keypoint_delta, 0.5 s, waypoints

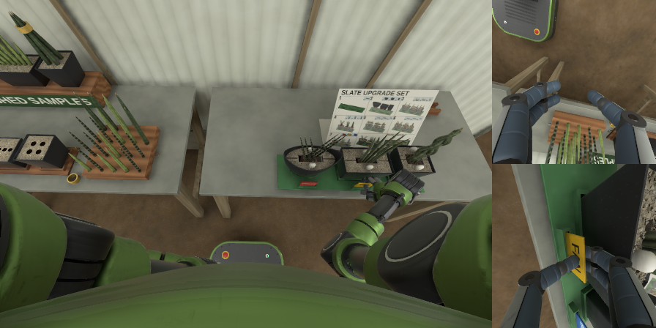R 524 883 315, 0 82 57, 2 -57 82, 0, tips 0 -1 138, 12 14 147, -12 14 147. L -500 725 64, -1 99 15, -99 2 -15, 40, tips 0 29 146, 12 -28 146, -12 -28 147. Base. Camera 941, 0 90 43, 100 0 0

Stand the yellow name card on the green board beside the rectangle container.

R500460480500509487500491513t500487505i500507500m500507500 L502500499497499502497500502t500499500i500499500m500499500 B499500500
